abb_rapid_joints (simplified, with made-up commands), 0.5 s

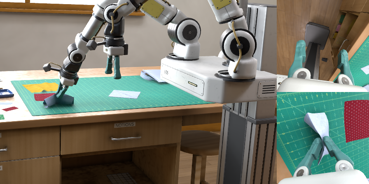R joints 4 50 -18 102 -11 9 -8, 494 -386 54, 25 -34 -91, 2 -93 36, 2. L joints -27 20 3 108 -1 52 31, 402 -20 210, 0 0 -100, 0 -100 0, 72. Torso joints 741. Camera 906 1384 511, -38 -89 -24, -92 38 4
T_ROB_R: MoveAbsJ [4.5,50.0,-18.5,102.4,-10.8,9.3,-7.5], v10, fine, tool0;
T_ROB_R: g_MoveTo 1.6;
T_ROB_L: MoveAbsJ [-27.5,20.4,3.1,108.0,-1.4,51.7,31.2], v10, fine, tool0;
T_ROB_L: g_MoveTo 72.0;
Set_torso [740.5];

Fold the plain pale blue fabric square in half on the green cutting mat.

T_ROB_R: MoveAbsJ [3.4,50.3,-19.2,102.6,-10.6,8.9,-6.8], v10, fine, tool0;
T_ROB_R: g_MoveTo 0.0;
